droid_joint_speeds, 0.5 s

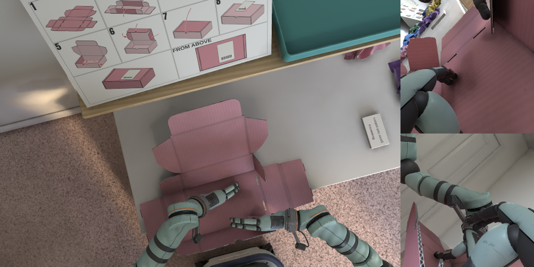R joints 31 34 -17 118 104 -54 -30, 472 -35 78, 20 69 -69, 19 67 72, 81, tips 11 -9 103, 18 89 104, 3 90 105. L joints 60 28 -32 92 92 -91 1, 551 25 -2, 0 -2 -100, -24 97 -2, 81, tips 13 31 89, 18 -110 90, 4 -111 91. Torso joints 131. Base. Camera 647 51 1184, 9 -2 -100, -25 -97 0

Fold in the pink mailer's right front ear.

[-0.08, 0.15, 0.26, -0.04, 0.22, 0.01, -0.08, 0.00, 0.002, -0.001, 0.000, 0.000, 0.000, 0.000, 0.000, 0.000, 0.000, 0.00, 0.00, 0.00, 0.00, 0.00, 0.00, 0.00, 0.00, 0.000, 0.000, 0.000, 0.000, 0.000, 0.000, -0.003, 0.002, 0.000, 0.000, 0.000, 0.000, 0.000]
